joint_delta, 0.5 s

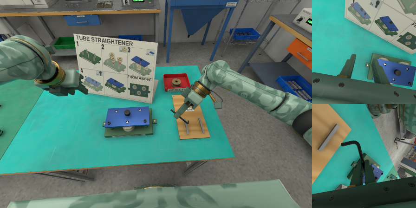R joints 56 44 -61 102 130 -94 18, 394 -111 112, -32 60 -73, -73 34 59, 6. L joints 81 62 -74 124 98 -103 93, 471 267 200, 37 1 -93, -1 -100 -1, 40. Torso joints 348. Base. Head -4 54. Camera 136 -5 555, 59 -4 -81, -7 -100 0

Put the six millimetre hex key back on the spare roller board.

R542530451585412413506500 L499501500501498502500500 B500500500
